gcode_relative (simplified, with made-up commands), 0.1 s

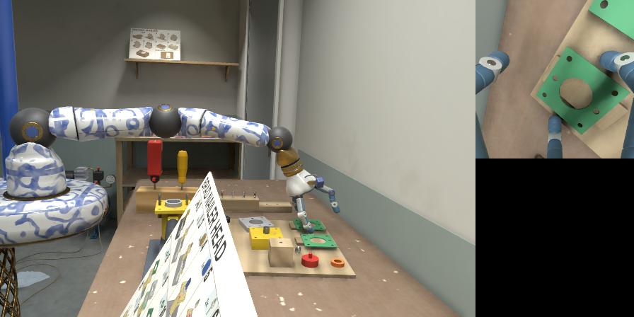R 824 -46 39, 47 -7 -88, -87 11 -47, 105, tips 0 -61 147, 52 30 147, -52 30 147. Base. Camera 442 -1067 400, 14 97 -18, 99 -14 3

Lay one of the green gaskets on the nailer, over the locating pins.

G91 G1 X0.0 Y0.0 Z-0.8 A0.0 B0.0 C0.0 S104.0
M100 (thumb) 0.0 3.1 -0.2
M100 (middle) 1.4 -0.8 0.0
